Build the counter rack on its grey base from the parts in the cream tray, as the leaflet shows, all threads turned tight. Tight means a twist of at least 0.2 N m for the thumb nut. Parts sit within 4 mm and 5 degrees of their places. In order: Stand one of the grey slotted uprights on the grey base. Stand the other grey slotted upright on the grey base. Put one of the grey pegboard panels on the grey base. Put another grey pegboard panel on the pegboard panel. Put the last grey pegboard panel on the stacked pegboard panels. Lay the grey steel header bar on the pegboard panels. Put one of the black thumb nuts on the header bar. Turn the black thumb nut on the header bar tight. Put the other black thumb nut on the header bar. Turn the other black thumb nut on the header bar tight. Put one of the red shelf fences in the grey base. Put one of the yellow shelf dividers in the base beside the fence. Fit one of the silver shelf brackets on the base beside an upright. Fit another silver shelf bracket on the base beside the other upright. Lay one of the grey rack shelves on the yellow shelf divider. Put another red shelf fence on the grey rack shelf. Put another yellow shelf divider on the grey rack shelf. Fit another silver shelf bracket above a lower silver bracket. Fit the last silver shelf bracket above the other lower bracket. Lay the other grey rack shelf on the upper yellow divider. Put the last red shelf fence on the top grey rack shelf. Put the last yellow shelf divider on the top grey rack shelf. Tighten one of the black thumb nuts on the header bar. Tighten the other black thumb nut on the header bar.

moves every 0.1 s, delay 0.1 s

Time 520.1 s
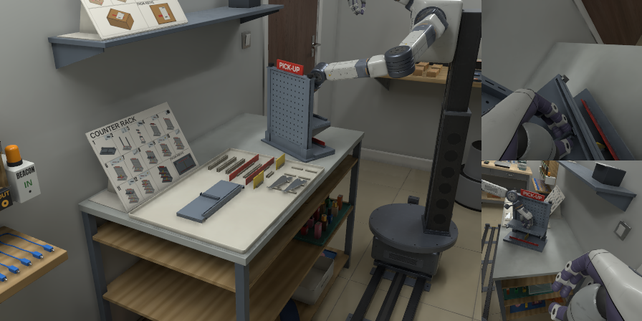C524 R658569898512591461412491454013t515533624i524561625m507561625r490540566l478539559e745564934 L568658744497600499555501416005t514462624i521441625m507441625r490457556l480462554e646590678

L501506500
L501506501
L500504501500500501500
hold
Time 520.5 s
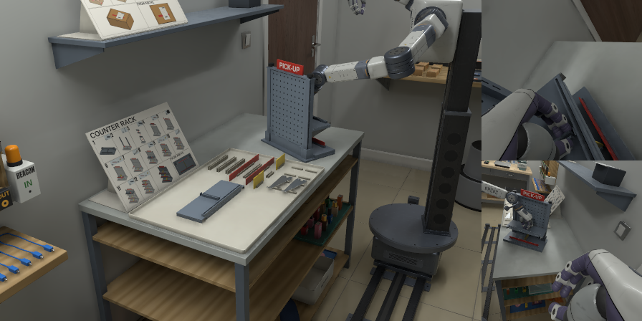C524 R658569898512591461412491454013t515533624i524561625m507561625r490540566l478539559e745564934 L568661744496600498554501416005t514462624i521441625m507441625r490457556l480462554e646591679

L500501500
hold
hold
hold
Lt503479492i499511496m499509496l499500500
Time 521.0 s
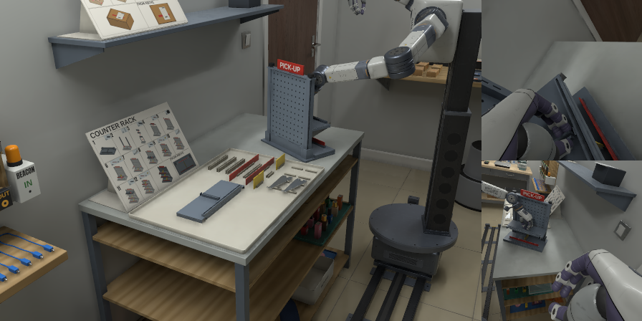C524 R658569898512591461412491454013t515533624i524561625m507561625r490540566l478539559e745564934 L568661745496600498554501416006t514462624i521441625m507441625r490457556l479462554e646591679

Lt500496499i500502499m500502499l500500501
Lt500502500i500498500m500498500l501500500
Lt500504500i500496500m500496500l501500500
Lt500509500i500493500m500493500r500501501l500500501
Lt500510500i501493500m500493500r500500503l500500503
Lt500509500i501498500m500498500r500501505
